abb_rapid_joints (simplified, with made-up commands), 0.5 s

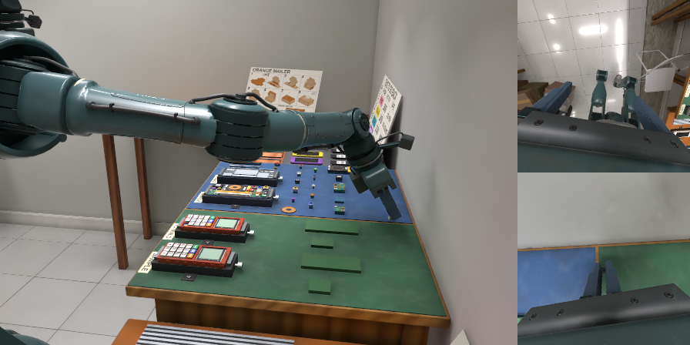R joints 70 65 -77 54 -119 63 57, 524 -677 35, 24 -44 -87, -88 -48 0, 9. L joints 122 49 -90 125 -58 98 -102, 314 162 269, 0 0 -100, 0 -100 0, 110. Torso joints 371. Base. Camera -349 -828 428, 83 44 -34, 47 -88 0
T_ROB_R: MoveAbsJ [69.7,65.4,-76.6,53.6,-118.7,62.7,56.9], v10, fine, tool0;
T_ROB_R: g_MoveTo 8.8;
T_ROB_L: MoveAbsJ [122.1,48.6,-89.7,124.6,-58.5,97.5,-101.7], v10, fine, tool0;
T_ROB_L: g_MoveTo 110.0;
Set_torso [371.3];
Set_base [0.0,0.0,0.0];

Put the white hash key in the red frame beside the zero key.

T_ROB_R: MoveAbsJ [71.1,73.1,-72.5,61.8,-97.9,72.4,10.4], v150, fine, tool0;
T_ROB_R: g_MoveTo 8.5;
